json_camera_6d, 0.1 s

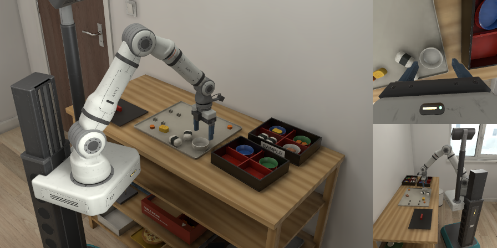R 74 37 1850, 1 86 51, 61 40 -69, 87. Base. Camera 1073, 0 -86 -52
{"arm": {"position": [0.074, 0.037, 1.850], "rotation": [0.794, -0.314, 0.520, 0.607, 0.399, -0.687], "gripper": 0.087}, "base": [0.000, 0.000, 0.000]}

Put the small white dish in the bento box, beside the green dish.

{"arm": {"position": [0.063, 0.050, 1.865], "rotation": [0.804, -0.305, 0.510, 0.594, 0.414, -0.689], "gripper": 0.087}, "base": [0.000, 0.000, 0.000]}
